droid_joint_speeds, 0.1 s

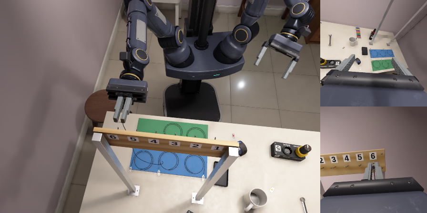R joints 19 18 18 70 29 -11 124, 691 -405 1415, 97 -20 14, -20 -98 0, 9. L joints 44 -16 43 107 34 47 141, 446 147 1248, 64 -49 -60, -42 -87 26, 110. Torso joints 534. Base. Camera 979 -308 1957, -50 2 -87, 8 100 -3

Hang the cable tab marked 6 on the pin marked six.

[0.00, 0.00, 0.00, 0.00, 0.00, 0.00, 0.00, 1.00, 0.00, 0.00, 0.00, 0.00, 0.00, 0.00, 0.00, 0.00, 0.000, 0.000, 0.000, 0.00]
